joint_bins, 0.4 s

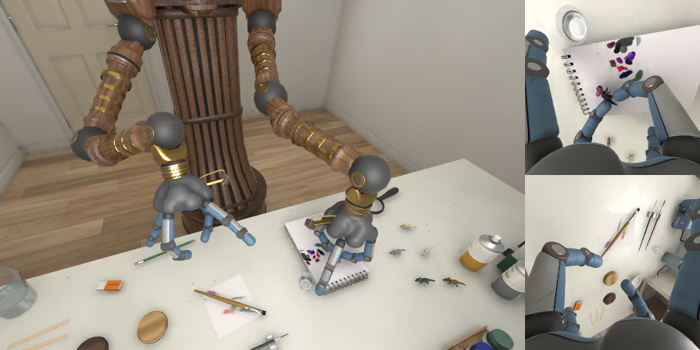R joints 39 54 -64 101 35 -93 76, 831 -197 132, 50 3 -86, 69 -61 38, 53, tips 0 -37 167, 145 0 158, 0 36 167, -143 0 160. L joints -21 70 60 40 -51 -91 23, 918 167 36, 3 -5 -100, -81 -59 0, 12, tips 0 15 163, 132 0 168, 0 -17 163, -132 0 168. Torso joints 226. Camera 1200 -172 650, -71 27 -65, 35 94 1

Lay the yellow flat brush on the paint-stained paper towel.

128 128 128 128 128 128 128 70 128 128 128 128 128 128 128 128 128 128 128 128 129 126 128 125 129 131 129 0 128 128 128 128 128 128 128 128 128 128 128 128 128
